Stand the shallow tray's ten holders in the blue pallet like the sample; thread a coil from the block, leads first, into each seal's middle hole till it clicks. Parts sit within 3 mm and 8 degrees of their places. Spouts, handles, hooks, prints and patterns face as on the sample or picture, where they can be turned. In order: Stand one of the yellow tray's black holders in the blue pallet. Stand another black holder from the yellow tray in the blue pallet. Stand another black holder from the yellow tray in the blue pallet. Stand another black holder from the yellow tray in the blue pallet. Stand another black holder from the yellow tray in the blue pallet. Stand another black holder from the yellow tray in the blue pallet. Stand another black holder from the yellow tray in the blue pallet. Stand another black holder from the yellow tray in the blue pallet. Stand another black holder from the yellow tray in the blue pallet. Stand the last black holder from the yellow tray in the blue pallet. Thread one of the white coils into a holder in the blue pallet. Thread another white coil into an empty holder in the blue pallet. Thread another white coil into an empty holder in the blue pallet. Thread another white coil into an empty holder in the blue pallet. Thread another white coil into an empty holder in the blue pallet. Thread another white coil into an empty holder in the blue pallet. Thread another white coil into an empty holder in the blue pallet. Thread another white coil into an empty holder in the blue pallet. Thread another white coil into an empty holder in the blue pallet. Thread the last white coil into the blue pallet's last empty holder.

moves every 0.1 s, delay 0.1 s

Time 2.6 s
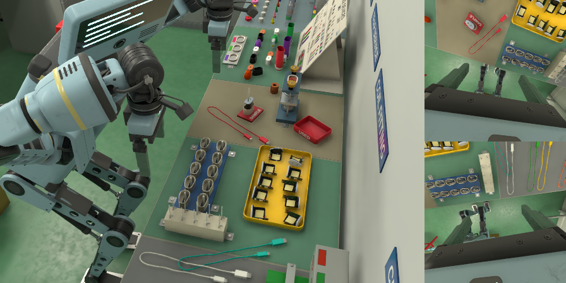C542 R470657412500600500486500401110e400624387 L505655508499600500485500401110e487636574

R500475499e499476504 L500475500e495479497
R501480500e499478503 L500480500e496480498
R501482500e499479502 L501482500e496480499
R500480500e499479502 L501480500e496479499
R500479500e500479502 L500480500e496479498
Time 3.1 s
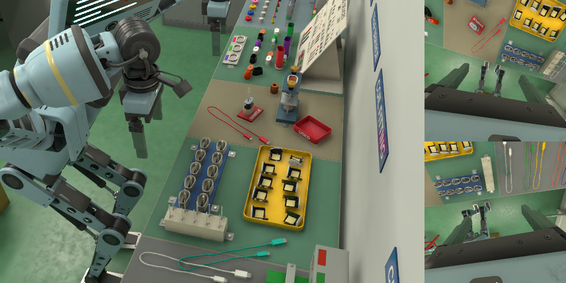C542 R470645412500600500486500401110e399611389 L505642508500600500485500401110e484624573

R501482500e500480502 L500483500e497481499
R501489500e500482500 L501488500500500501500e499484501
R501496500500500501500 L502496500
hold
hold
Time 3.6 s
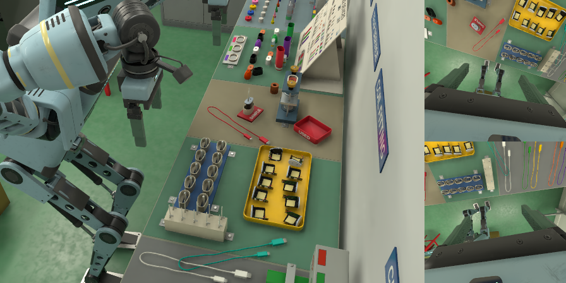C542 R470640412499600500486500401110e399604389 L505638508499600500485500401110e484618573

R500498500
hold
hold
R500500499
R498499498500501499500
R496499495500503499500
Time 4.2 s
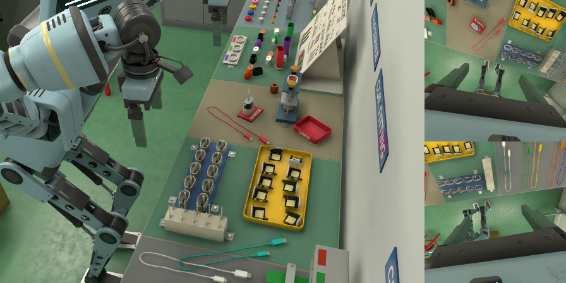C542 R470640412499600500486500401110e399604389 L505638508499600500485500401110e484618573

R495500493501505499500
R494500491502506499500
R492500489502507499500
R490501487502508499500e486506494
R488502486502509498500e484508493
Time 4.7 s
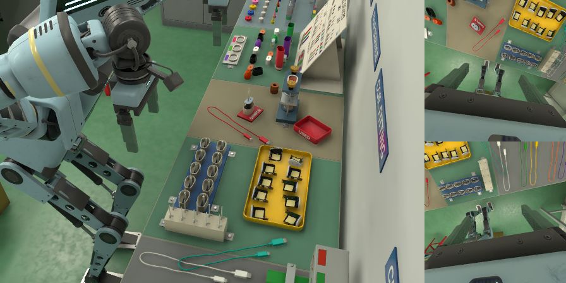C542 R466640407502600503476503403110e393607386 L505637508499600500485500401110e484618573

R487502486503510498500e483511492
R487504485504511498500e483513491
R487506484504511498500e483515490
R486507485505512498500
R486509486506512499500
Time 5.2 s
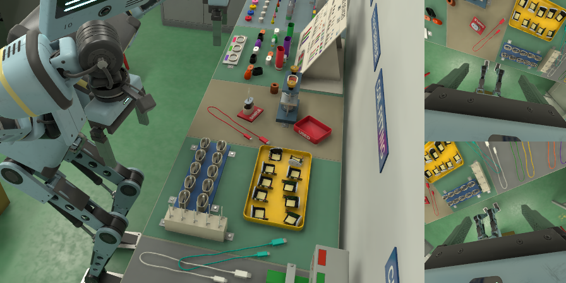C542 R459642399507599509457511410110e384616380 L505637508499600500485500401110e484618573

R486511487507512499500
R488513489507512499500e485524489
R489515491507512500500
R491516494508511500500
R494517496508510500500
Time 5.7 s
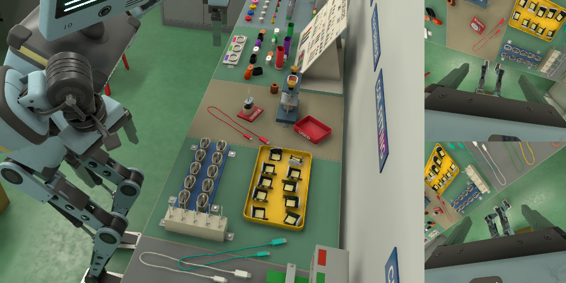C542 R453649393512597520438523425110e376631374 L505637508499600500485500401110e484618573

R496518499508509501500e498530489
R498518503508509502500e503531489
R501517506507507502500e506530490
R504517510507506502500e511531490
R506516513507505502500e516530491
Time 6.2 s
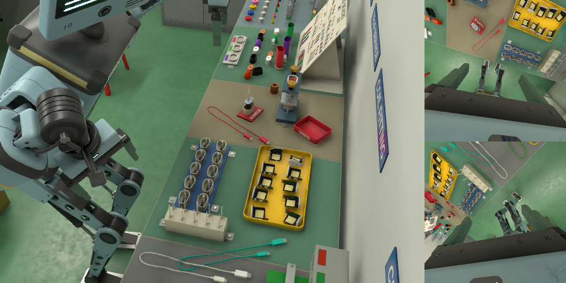C542 R452660396514593533426532441110e378648368 L505637508499600500485500401110e484618573

R509514516506504503500e519527492
R510512519504502503500e523523493
R513510523504499502500
R517510527504493500500e533519496
R521509531504488499500e538515498 Le499499501
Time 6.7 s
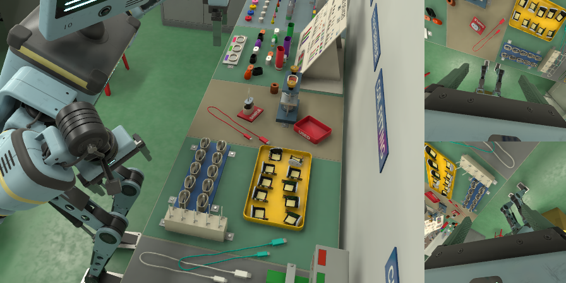C542 R458666406511591541423534445110e393661365 L505637508499600500485500401110e484618573

R522507534503486498500e540508500
R522504539501484497500e545504503
R519502540499485498500e543499505
R516501538498486498500e539494507
R513500537496486498500e538490509
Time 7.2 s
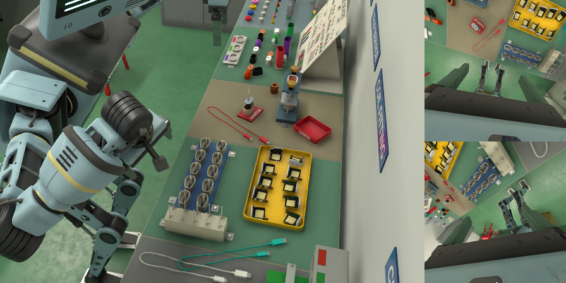C542 R469669426502590544442537427110e415662367 L505637508499600500485500401110e483618573

R510500536495486498500e536486511
R507500534494487498500e533483512
R505500532493489497500e529480514 Le499499501
R504500529492490497500e527478516 L500500500
R503500525491490498500e523477515
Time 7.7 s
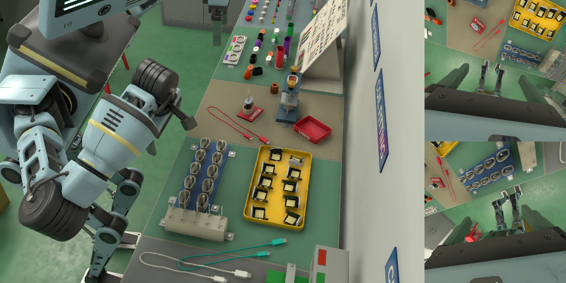C542 R473669446496595530465527410110e433652374 L505638508499600500485500401110e483618573

R502500522491491498500e520476516
R501501519492493498500e516477516
R500502517492494498500e513478515
R500501514492494498500e511479514
R500502511492495498500e509480514
